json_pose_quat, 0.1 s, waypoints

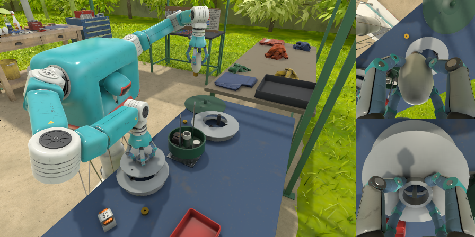R 318 -197 124, 1 0 -100, 84 55 1, 45, tips 0 -28 121, 28 0 121, 0 30 122, -30 0 122. L 401 299 372, 0 0 -100, 4 100 0, 45, tips 0 29 122, 29 0 122, 0 -29 122, -29 0 122. Base. Camera 629 -704 679, -26 80 -54, 95 31 1
{"right": {"position": [0.318, -0.197, 0.124], "rotation": [0.005, 0.476, 0.879, 0.002], "gripper": 0.045, "thumb": [0.000, -0.028, 0.121], "index": [0.028, 0.000, 0.121], "middle": [0.000, 0.030, 0.122], "ring": [-0.030, 0.000, 0.122]}, "left": {"position": [0.401, 0.299, 0.372], "rotation": [0.002, -0.021, -1.000, -0.001], "gripper": 0.045, "thumb": [0.000, 0.029, 0.122], "index": [0.029, 0.000, 0.122], "middle": [0.000, -0.029, 0.122], "ring": [-0.029, 0.000, 0.122]}, "base": [0.000, 0.000, 0.000]}

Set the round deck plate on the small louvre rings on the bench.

{"right": {"position": [0.318, -0.197, 0.093], "rotation": [0.006, 0.476, 0.879, 0.002], "gripper": 0.031, "thumb": [0.000, 0.009, 0.094], "index": [-0.019, 0.001, 0.081], "middle": [-0.002, -0.021, 0.077], "ring": [0.020, 0.000, 0.078]}, "left": {"position": [0.402, 0.299, 0.372], "rotation": [0.001, -0.023, -1.000, 0.000], "gripper": 0.030, "thumb": [0.001, 0.000, 0.107], "index": [-0.014, -0.001, 0.091], "middle": [0.007, 0.014, 0.091], "ring": [0.007, -0.002, 0.100]}}
